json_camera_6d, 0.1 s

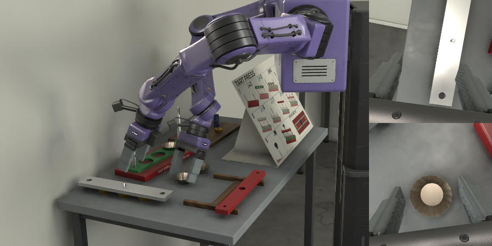R -5 152 1816, -32 95 2, -61 -22 76, 74. L -140 100 1644, -34 82 46, 45 -29 84, 74. Base. Camera 723, -4 -95 -30
{"right": {"position": [-0.005, 0.152, 1.816], "rotation": [-0.728, -0.231, -0.645, -0.607, -0.220, 0.764], "gripper": 0.074}, "left": {"position": [-0.140, 0.100, 1.644], "rotation": [-0.825, -0.497, 0.268, 0.450, -0.291, 0.844], "gripper": 0.074}, "base": [0.000, 0.000, 0.000]}

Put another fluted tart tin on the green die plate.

{"right": {"position": [-0.005, 0.152, 1.817], "rotation": [-0.728, -0.231, -0.646, -0.608, -0.220, 0.763], "gripper": 0.049}, "left": {"position": [-0.140, 0.100, 1.644], "rotation": [-0.825, -0.497, 0.268, 0.450, -0.291, 0.844], "gripper": 0.074}, "base": [0.000, 0.000, 0.000]}
